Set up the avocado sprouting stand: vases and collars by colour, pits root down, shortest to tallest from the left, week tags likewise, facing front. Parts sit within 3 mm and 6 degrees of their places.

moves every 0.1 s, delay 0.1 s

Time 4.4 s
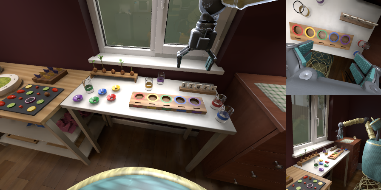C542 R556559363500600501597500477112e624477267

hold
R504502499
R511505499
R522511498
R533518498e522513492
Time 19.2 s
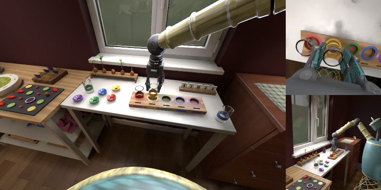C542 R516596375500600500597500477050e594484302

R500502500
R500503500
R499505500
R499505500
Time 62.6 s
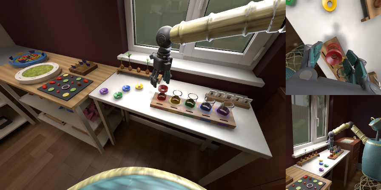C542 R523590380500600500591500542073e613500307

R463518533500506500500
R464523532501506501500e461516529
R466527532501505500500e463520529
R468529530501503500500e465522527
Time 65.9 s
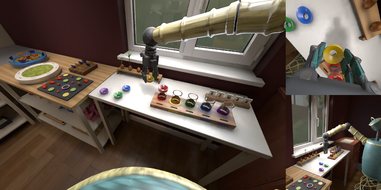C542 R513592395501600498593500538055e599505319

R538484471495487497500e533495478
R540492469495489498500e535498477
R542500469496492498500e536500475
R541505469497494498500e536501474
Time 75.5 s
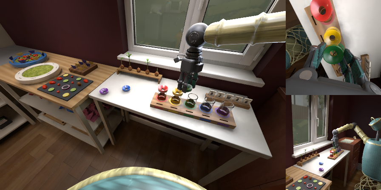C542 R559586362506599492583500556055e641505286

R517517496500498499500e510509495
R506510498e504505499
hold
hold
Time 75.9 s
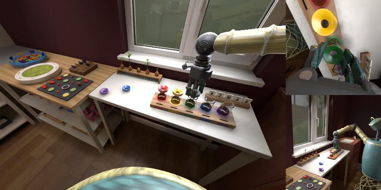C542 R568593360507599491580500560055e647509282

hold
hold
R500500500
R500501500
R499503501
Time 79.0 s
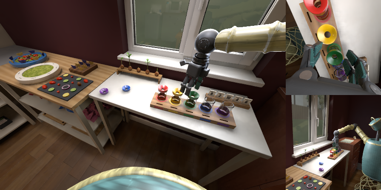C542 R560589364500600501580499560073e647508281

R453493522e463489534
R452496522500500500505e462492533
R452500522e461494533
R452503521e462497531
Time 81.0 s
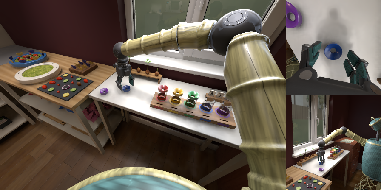C542 R470613402501600500580500560078e564521337

hold
R500500500
R501502500
R501507499
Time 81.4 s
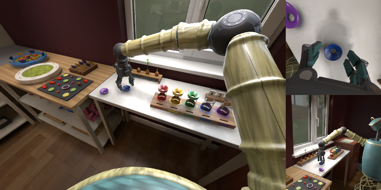C542 R471613403500600500580499560078e565521337

R501512498
R500511499
R500506500e503507503
R500502500e503505502
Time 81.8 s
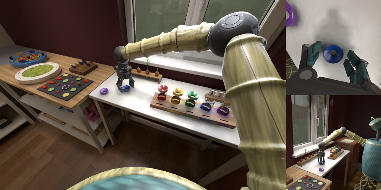C542 R471617402500600500580499560078e565522338

Re501501500
hold
R500500499500499500475
hold
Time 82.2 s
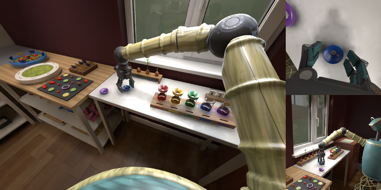C542 R471618402500600500580499560078e565523338

R500500500
hold
hold
hold
R503491499500500500497
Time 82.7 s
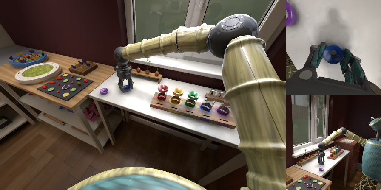C542 R471618402500600500580500560055e565523338

R508481498
R520473495
R532470492499500500500e531482487
R542469489e539482484
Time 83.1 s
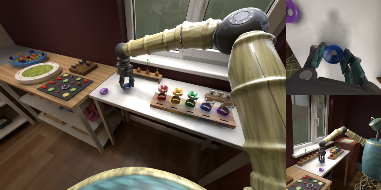C542 R475611401500600500580499560055e569518335

R546470488498500499500e541482481
R547472487e540483480
R547474487498500499500e540485478
R548476485498500499500e539487477
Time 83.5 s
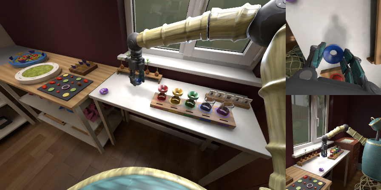C542 R494598396501600499580500560055e587510327

R549477485498500498500e539488476
R549478483e539489475
R549480482498500498500e539491473
R550484480e538493472
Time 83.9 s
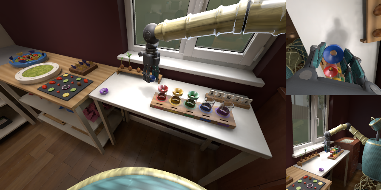C542 R515588389502600497580500560055e604505316

R550487479498500498500e538495471
R550491477e538498470
R550495476498500499500e538500469
R550498475497500499500e538502469
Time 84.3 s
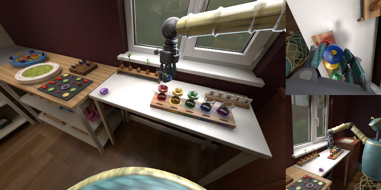C542 R536582380504600495580499560055e622503303

R550501475498500498500e537504468
R550503474498500498500e536507467
R550505474e536510466
R549507474498500499500e535511465
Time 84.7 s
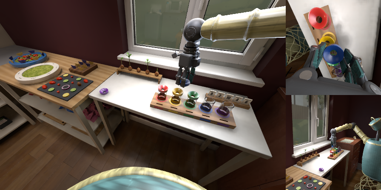C542 R558583369506600493580500560055e638505289

R548509474e533513465
R546513475498500498500e531516467
R542515478e527517470
R530517484e520514479
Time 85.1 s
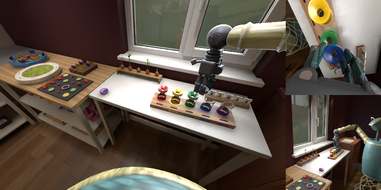C542 R579587358506599491580500560055e653511273

R518516490e512510489
R507510496e505505496
hold
R500499500
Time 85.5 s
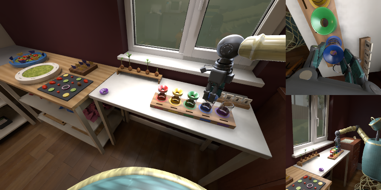C542 R588593353507599491580500560055e659515267

hold
R500500500
R499502500
R499503499
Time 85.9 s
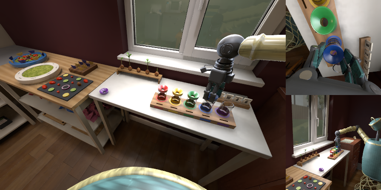C542 R588593353507599491580500560055e659515267

R499504500
R499503500
R499503501502501501500
R499503500505501503500
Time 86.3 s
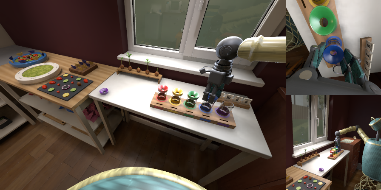C542 R588595353507599491580500560055e660516267

R501503499506500505500
R501504498506499505500
R500505499504500503500
R499505499502500501500
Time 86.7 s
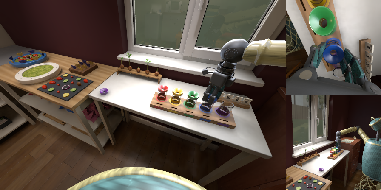C542 R588596352501600498580500560055e663519262

R499504500
R500500500
hold
hold
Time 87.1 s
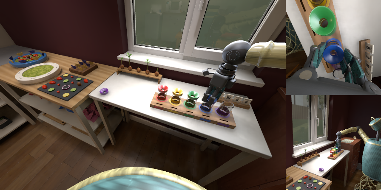C542 R588597352501600500580499560055e664520261

hold
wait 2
R499500500500500500518
hold
hold
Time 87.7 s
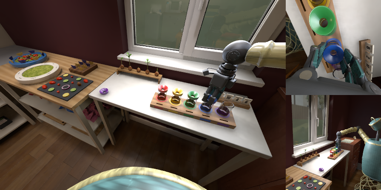C542 R588597352500600500580500560056e664520261

R500499500
R499496500
R498488501
R491482502
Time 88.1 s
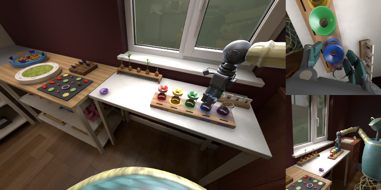C542 R588596352500600500580500560073e664520261

R479481505
R466483509e481483522
R455486513e475482530
R449491514e470481535
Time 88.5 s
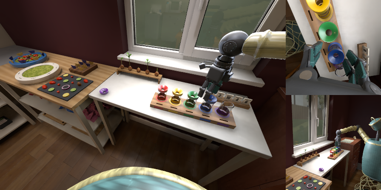C542 R577588355501600500580500560073e655512269

R448494514e467482536
R447497514e466484535
R447499514e464486535
R447500514500500501505e463488534
